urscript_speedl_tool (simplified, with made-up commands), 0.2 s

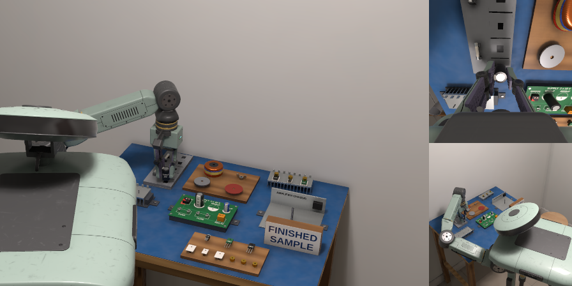R -100 1105 1825, 0 100 -1, 96 0 -30, 23. Base. Camera 1157, 2 48 88, 100 -4 0

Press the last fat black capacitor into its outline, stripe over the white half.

speedl(in_tool([-0.036, 0.067, -0.088, -0.01, 0.00, -0.59]), a=5)
rq_move(255)
set_base([0.000, 0.000, 0.00])
